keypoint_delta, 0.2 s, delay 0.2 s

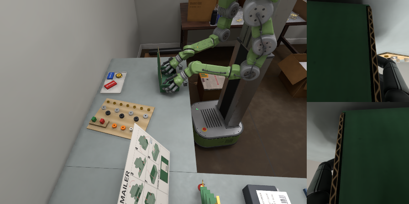R 7 805 1072, -78 62 -5, 6 -1 -100, 15, tips 18 -18 144, 18 13 142, -18 4 143, -18 -17 144. L 19 804 870, -79 61 -7, 9 0 -100, 12, tips 19 15 143, 18 -13 142, -18 -9 145, -18 12 144. Base. Camera 852, -6 73 68, 100 8 0

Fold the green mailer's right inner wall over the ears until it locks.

R500500499500500496499500505t500502500i500500500m500489494r500505499 L500500498499501505500501496t499500500i500501500m500514493r500489495 B522555621
